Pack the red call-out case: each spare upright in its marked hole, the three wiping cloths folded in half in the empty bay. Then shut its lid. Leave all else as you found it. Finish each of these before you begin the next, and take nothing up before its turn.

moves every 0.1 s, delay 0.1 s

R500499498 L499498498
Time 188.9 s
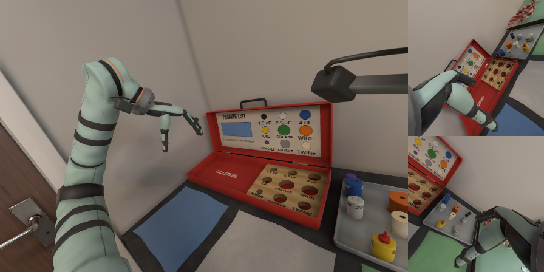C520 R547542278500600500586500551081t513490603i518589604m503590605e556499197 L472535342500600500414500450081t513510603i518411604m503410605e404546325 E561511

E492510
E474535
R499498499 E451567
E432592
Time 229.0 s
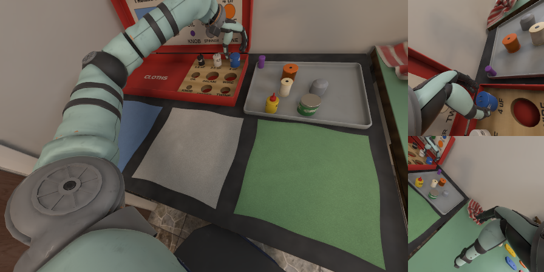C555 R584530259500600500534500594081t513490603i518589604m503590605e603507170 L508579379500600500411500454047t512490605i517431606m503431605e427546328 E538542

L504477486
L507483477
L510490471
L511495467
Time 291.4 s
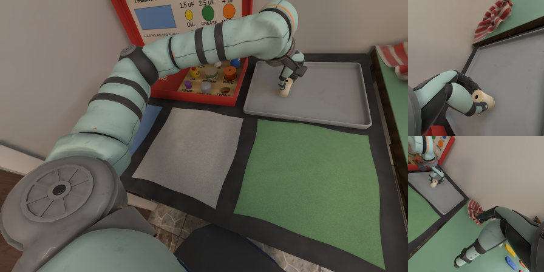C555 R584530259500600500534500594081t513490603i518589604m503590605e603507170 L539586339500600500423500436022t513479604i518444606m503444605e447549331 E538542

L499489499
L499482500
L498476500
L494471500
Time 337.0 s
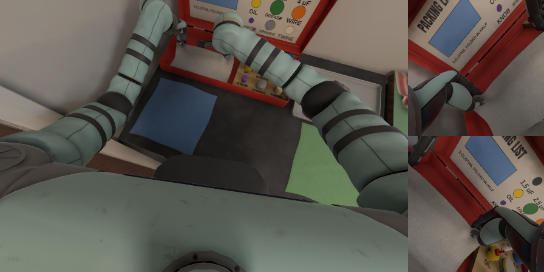C572 R517624364500600500536500593000t512541601i518548605m503550604e565583291 L475624382500600500464499407000t511468603i518458605m504456604e433598296 E508566

R506509512 L506509513
R505508511500500500500 L505508511
R505507510 L505506510
R504505508 L504505508
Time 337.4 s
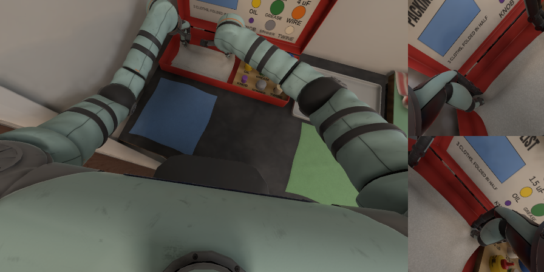C573 R519629369500600500536500593000t512541601i518548605m503550604e562581292 L477629387500600499464499407000t511468603i518458605m504456604e436595300 E508566

R503504506 L503504506
R502503504 L502502504
R502501502 L501500503
hold
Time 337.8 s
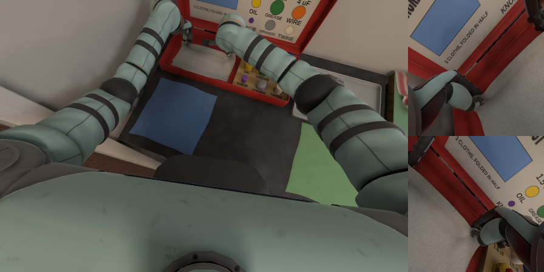C573 R520631373500600500536500593000t512541601i518548605m503550604e560580292 L478631391500600500464500407000t511468603i518458605m504456604e439592302 E508566

hold
hold
R501500501 L501500500
R502501503 L502501502
R503502504 L502502504
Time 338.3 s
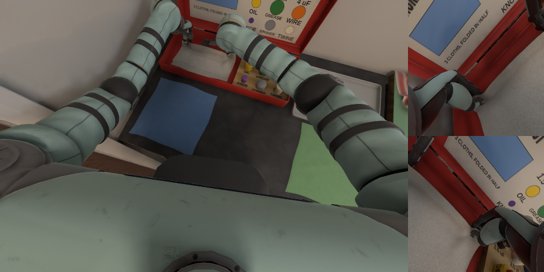C572 R521632373500600500536500593000t512541601i518548605m503550604e559580293 L478632391500600500464500407000t511468603i518458605m504456604e439591303 E508566

R503502504 L502502505
R502502503 L502502504
R502501502 L502501502
R501500501 L501499500
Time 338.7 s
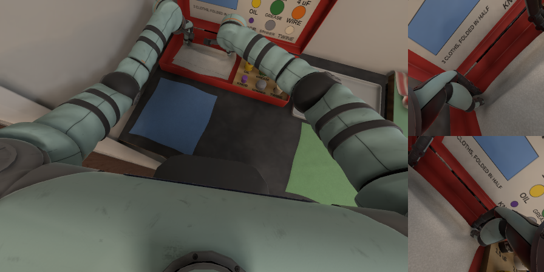C573 R522633376500600500536500593000t512541601i518548605m503550604e557579293 L479633394500600500464500407000t511468603i518458605m504456604e441588305 E508566

hold
hold
hold
hold
R501499498 L500499499
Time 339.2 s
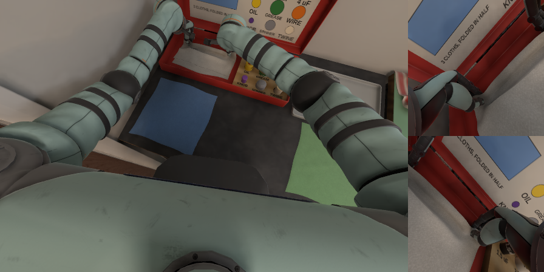C573 R522634376500600500536500593000t512541601i518548605m503550604e557578293 L479634394500600500464500407000t511468603i518458605m504456604e442588305 E508566

hold
R501499498
R501500498m501491496
hold
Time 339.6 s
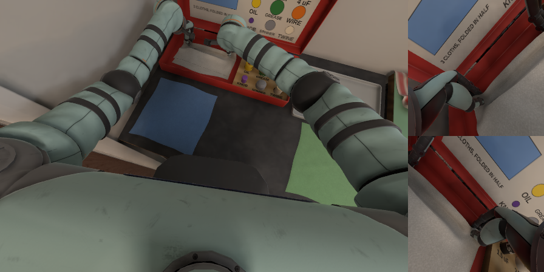C573 R522634376500600500536500593000t512541601i518548605m503550604e557579293 L479634394500600500464500407000t511468603i518458605m504456604e442588305 E508566

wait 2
Rt504517490i498482492m500493497 Lt503486495i499512495m500500499
Rt502503498i499493497m500499499 Lt502500499i500497500m500490501
Rt501486503i499506500m500506501 Lt501516501i500480501m500483502
Rt501480504i500511500m500509501 Lt500522501i497473500m500482501
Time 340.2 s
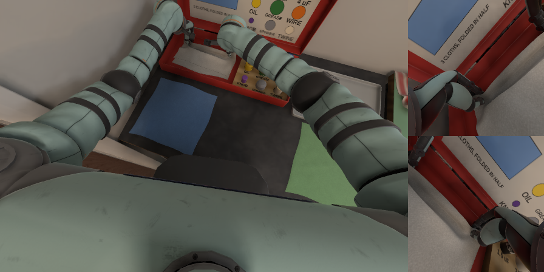C572 R522634376500600500536500593000t511540601i518548605m504550604e557579293 L479634394500600500464500407000t512468603i522459605m504453604e442588305 E508566

R500498499t502478504i499512501m500508501 Lt500520501m500484500
Rt501487502i500507501 Lt500511500i498488499m500491500
Rt501492500i500502500m500501500
Rt500495500i500499500 Li499499500
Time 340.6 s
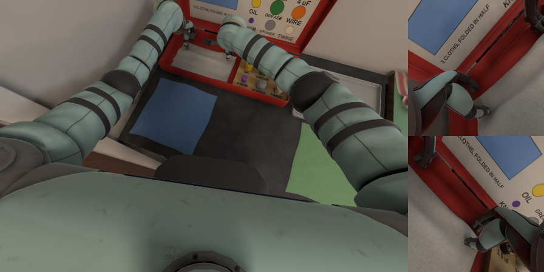C572 R522634376500600500536500593026t513520605i517559606m504559605e556578293 L479634394500600500464500407044t513489604i519433605m504433605e442588305 E508566

hold
R500499498t500498500
R500500498t500499500
Rt500500501 L500499498
R501500498t500501501
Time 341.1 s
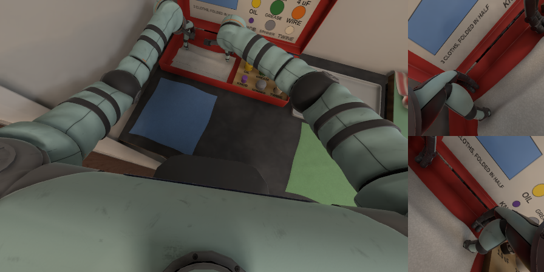C572 R522634376500600500536500593029t513517604i518558606m504559605e556579294 L479634394500600500464500407046t513490604i518432605m504432605e442588305 E508566

hold
R501501499t500501500 L501499499
Rt500501500
R501500499t500502500
L500499499
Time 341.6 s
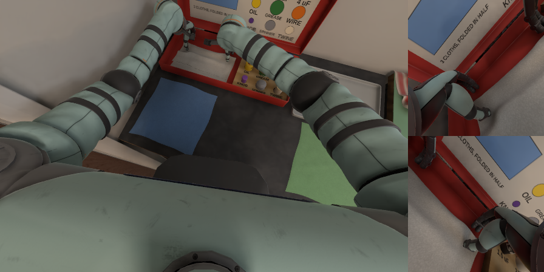C572 R522634377500600500536500593028t513518605i518558606m504559605e556578294 L480634395500600500464500407046t513490604i518432605m504432605e442588305 E508566

Lt500499500
Rt500503499
L500500499
hold
L500499499
hold
R500500499
Lm499499500
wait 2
R501497498t501493501i500506500m500506500 L501497499t500494500i500505500m500505500
R502493498t501486501i500512500m500511500 L500494498
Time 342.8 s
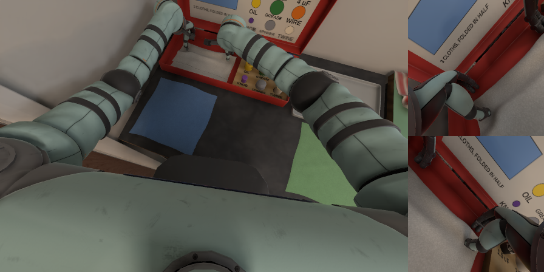C572 R522634376500600500536500593026t512521604i518559606m504559605e556578294 L479634395500600500464500407046t513490604i518432605m503432605e442588306 E508566

R502487498t500481500i500516500m500516500 L500490497501500500500i500505500m500505500
R502481498t500482500i500517500m500517500 L500487496t500496500i500505500m500505500
R503476497t500483499i500517499m500517500 L501486491t500496500i500505500m500504500
R503473496t500487498m500514500 L501487487t500496500i500503500
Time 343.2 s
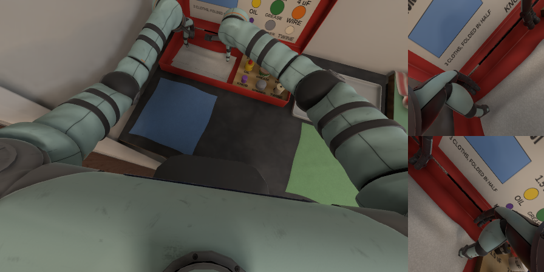C573 R523628376500600500536500593066t513500605i518578606m504578606e559578293 L479630393500600501464501407033t513484604i518439605m503439605e441589304 E508566

R503472495i500508498 L501491483501500499500t500496500i500503500
R502472492t500496499i500504499 L502496480t500499500i500501500
R499476485 L502498479
R496482477e512503497 L502498479i500499500
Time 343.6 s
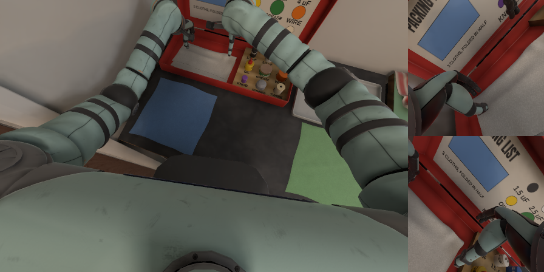C573 R523617373500600500536500593081t513489603i518589604m504589606e564576294 L480628386501600502464502407027t513480604i518442605m503440605e438595300 E508566

R496486472 L501498479500500500500
R494488471 L501499479501500500500
R494489471 L502499479
R493490471 L501499479
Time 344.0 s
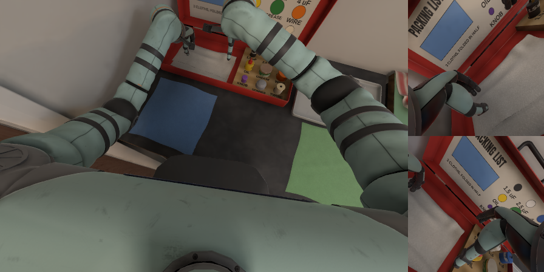C573 R521611362500600501536499593081t513489603i518589604m504589606e569579292 L480627377501600503464503407028t513481604i518441605m503440605e435601293 E508566

R493490471 L501499479
R493490472 L502500479500500500500
R494490473 L502503482
R494491474e498507495 L501506485501500499500
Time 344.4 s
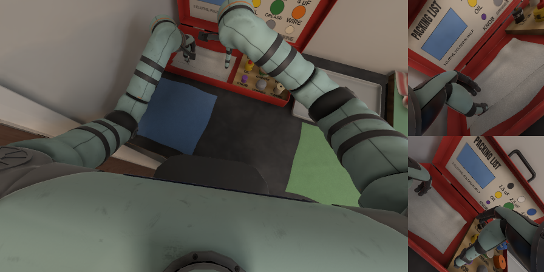C573 R518607350500600501536499593081t513489603i518589604m504589606e570585288 L481628368501600504464504407028t513481604i518441605m503440605e434607287 E508566

R495492478 L501508490
R496493482 L500510494
R496495487 L500508497
R497497491 L500504499
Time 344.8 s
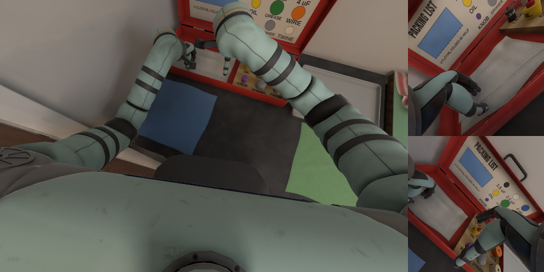C572 R516604341500600501536500593081t513489603i518589604m504589606e569588286 L481632365502600504464505407028t513481604i518441605m503440605e433610282 E508566

R499498495 L500501499
hold
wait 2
L500499499
L500500499
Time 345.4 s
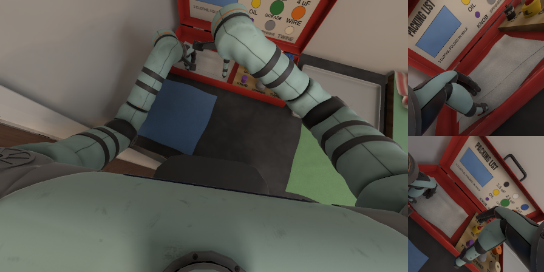C572 R516603340500600500536500593081t513489603i518589604m504589606e568589286 L481633365502600504464505407028t513481604i518441605m503440605e433610282 E508566

L500500499
L500500499
L501500499
L501500499
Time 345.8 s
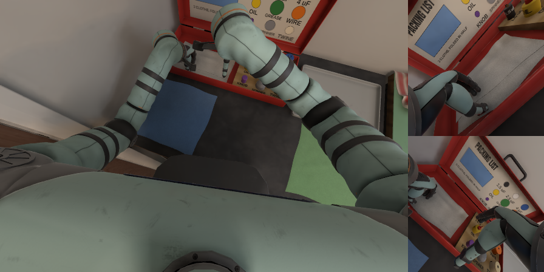C572 R516603340500600500536500593081t513489603i518589604m504589606e568589286 L481634365502600504464505407028t513481604i518441605m503440605e433610282 E508566

hold
hold
Lt500499500
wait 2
Lt500495500i500506500m500505500
L499499498
L499499497i500506500m500505500
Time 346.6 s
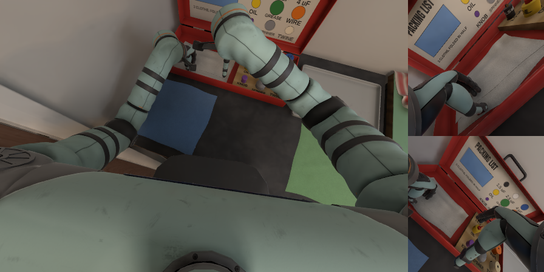C572 R516603340500600500536500593081t513489603i518589604m504589606e568589286 L481634365502600504464504407023t512478604i518444606m503443605e433610282 E508566

L499500497t500496500m500505500
hold
L500500498t501495498i500506498m500502499
L500500498t501488496i500511497m500504498
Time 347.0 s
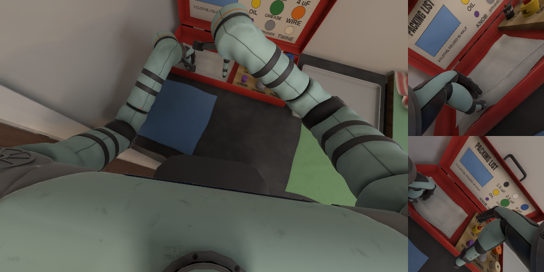C572 R516603340500600500536500593081t513489603i518589604m504589606e568589286 L481634364502600504464505407013t513474604i518448605m503448605e433611281 E508566

L500499498t502485495i500512496m501505498
Lt501488496
Lt501492498i499506498
Lt500495499i499504499m500502500
Lt500497499i499503499m500501500
L500499499t500499500i500502499
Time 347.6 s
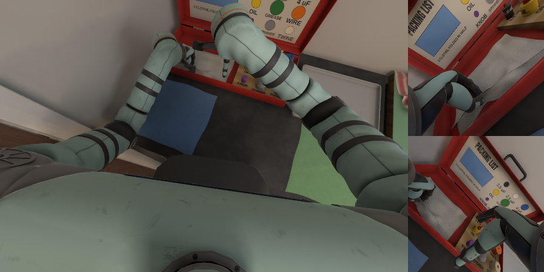C572 R516603340500600500536500593081t513489603i518589604m504589606e568589286 L481634364502600504464505407001t513467602i517455604m504451604e432611281 E508566

Lt500501500i500501500m499500500
L500499500t500507501i500494501m499494501
L501499501t499514502i500486501m500488501
L501499502t499515502i500484501m500487501
L501499502t500514501i500486500m500489500
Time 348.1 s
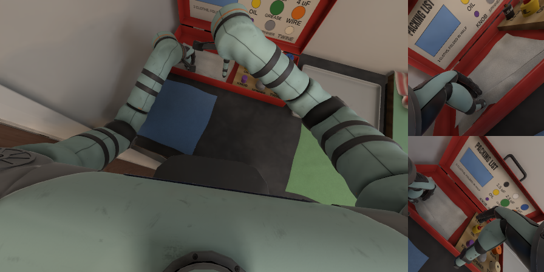C572 R516603340500600500536500593081t513489603i518589604m504589606e568589286 L481634364502600504464505407018t513475604i517446605m503443605e433611281 E508566

L501500501t500511500i500493500m500495500
L501500501t500509500i500498500m500499500
hold
L500500500i500501500m500501500
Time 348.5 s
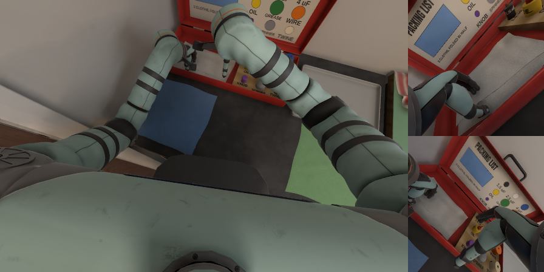C572 R516603340500600500536500593081t513489603i518589604m504589606e568589286 L481634365502600504464504407037t512486604i517437605m503437605e433610282 E508566

L500500500t501501500
Lt501492500i500503500m500502500
Lt501485498i500507499m500503499
Lt502480496i500511498m500505499
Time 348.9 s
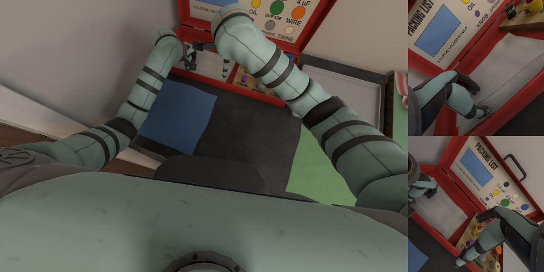C572 R516603340500600500536500593081t513489603i518589604m504589606e568589286 L481634366502600504464504407033t513484604i517439605m503438605e433610283 E508566

Lt501487497i500508498m500505499
Lt500496500i500503500
L500497499t499503502i500499501
L500493499t499504502m500501501
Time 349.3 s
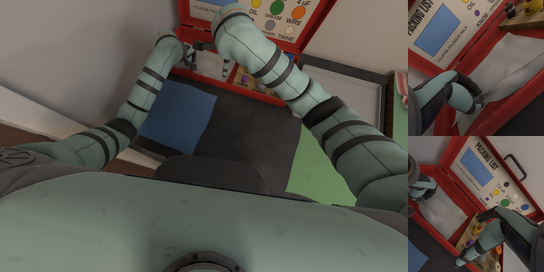C572 R516603340500600500536500593081t513489603i518589604m504589606e568589286 L481635366502600504464504407012t514470602i517447604m503443604e433610282 E508566

L501488500t499503501m500501501
L501481501t499509501i500494501m500497501
L501475501499500501500t499511501i500491501m500494500
L501479500m500494500
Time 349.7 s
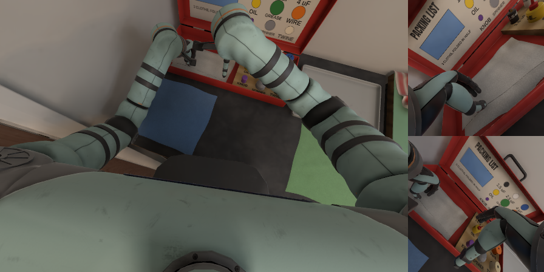C572 R516603340500600500536500593081t513489603i518589604m504589606e568589286 L482629366502600504464504407022t513477604i517443605m503442605e434609284 E508566

L500489499
hold
hold
L500493499t501502500i500499500m500499500
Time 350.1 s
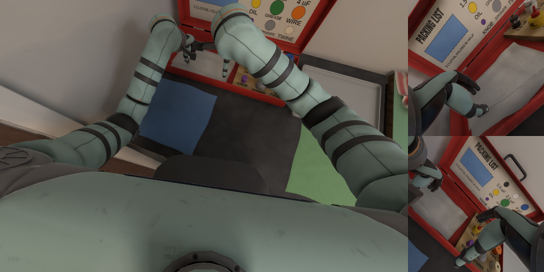C572 R516603340500600500536500593081t513489603i518589604m504589606e568589286 L482625366501600503464503407033t512483604i517437605m503437605e435608285 E508566

L500486499t501507500i500494500m500494500e497494507
L499480498499500500500t500512500i500488500m500488500e496493509
L497475496t500516500i500484500m500484500
L493474494499500500500
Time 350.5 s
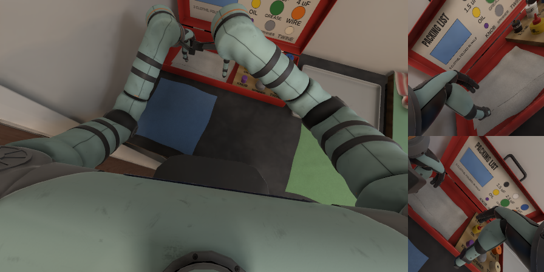C572 R516604340500600500536500593081t513489603i518589604m504589606e568589286 L481618366501600502464503407051t513492604i518429606m503429605e434606288 E508566

L490476492499500501500
L488478490499500501500t500503500
L487480489
L488484491498501500500
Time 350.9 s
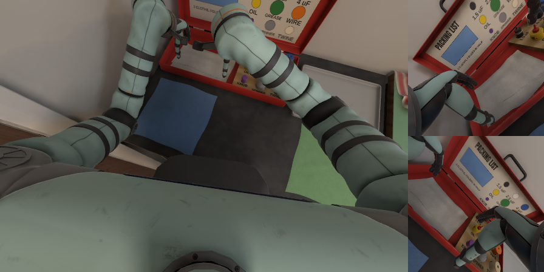C572 R516603340500600500536500593081t513489603i518589604m504589606e568589286 L476608362500600502464502407069t513502604i518420606m503420605e434605289 E508566

L491489493
L496494496
hold
hold
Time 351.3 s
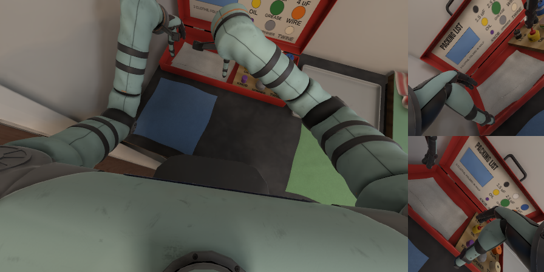C572 R516603340500600500536500593081t513489603i518589604m504589606e568589286 L473605360500600500463500407070t512502604i518420606m503420605e433605289 E508566

hold
B495496500
B487490500
B479483500
B471476499
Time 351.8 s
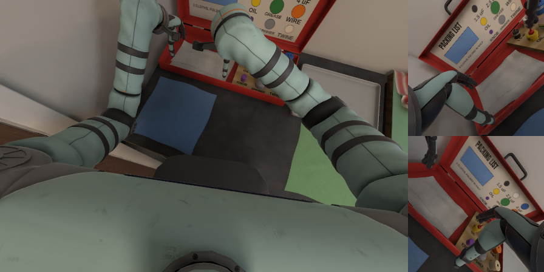C573 R516604339500600499536500593081t513489603i518589604m504589606e569589284 L473606359501600499463499407070t512502604i518420606m503420605e434605287 E508566

B464470499
B458466499
B454463499
B451460499
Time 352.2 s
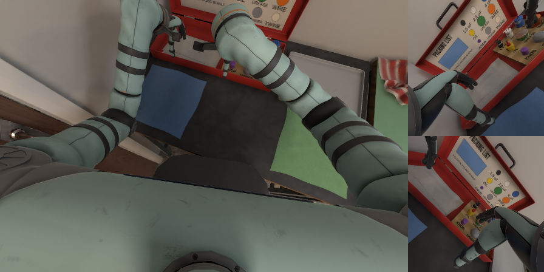C573 R516603339500600500536500593081t513489603i518589604m504589606e568590285 L473605360500600500463500407070t512502604i518420606m503420605e434605288 E508566

B450460499
B451461499
B454462498
B458465499
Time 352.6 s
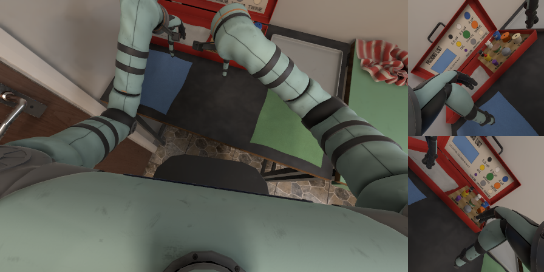C572 R516603340500600500536500593081t513489603i518589604m504589606e567590286 L473605360500600500463500407070t512502604i518420606m503420605e433605289 E508566

B463470499
B470476499
B478482500
B486489500
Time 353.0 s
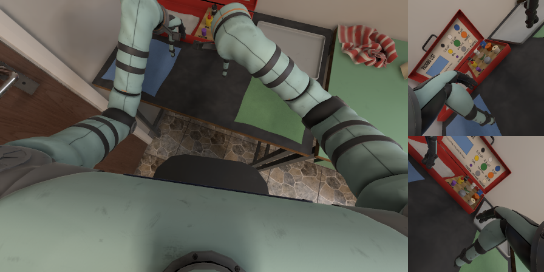C572 R515603340500600500536500593081t513489603i518589604m504589606e567589287 L473605361500600500463500407070t512502604i518420606m503420605e432605291 E508566

B495495500
B499493500
B497484500
B494473500
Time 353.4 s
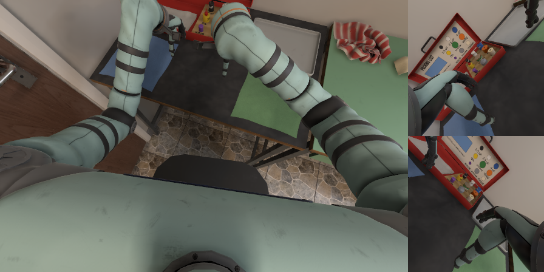C572 R516604340500600500536500593081t513489603i518589604m504589606e569589286 L473605361500600500463500407070t512502604i518420606m503420605e434605289 E508566

B492462500
B491453499
B489446499
B488441500
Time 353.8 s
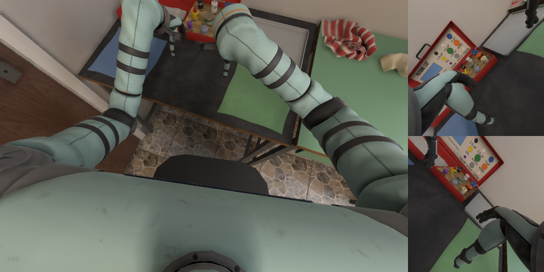C572 R517603339500600500536500593081t513489603i518589604m504589606e569590285 L474605360500600500463500407070t512502604i518420606m503420605e435605289 E508566

B488439500
B487438500
B487439500
B488442500
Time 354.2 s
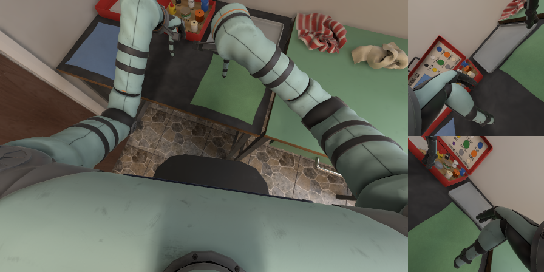C573 R516604340500600500536500593081t513489603i518589604m504589606e568589285 L473605360500600500463500407070t512502604i518420606m503420605e433605289 E508566

B489447499
B491455499
B493464500
B495474500
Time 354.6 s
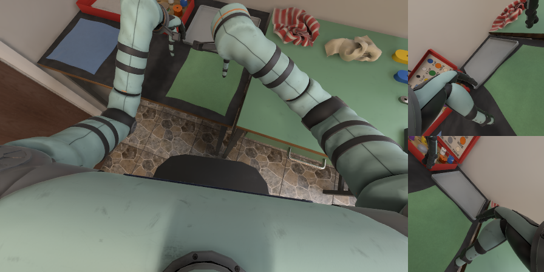C572 R515603340500600500536500593081t513489603i518589604m504589606e566589286 L473605361500600500463500407070t512502604i518420606m503420605e432605290 E508566

B497485500
hold
hold
hold
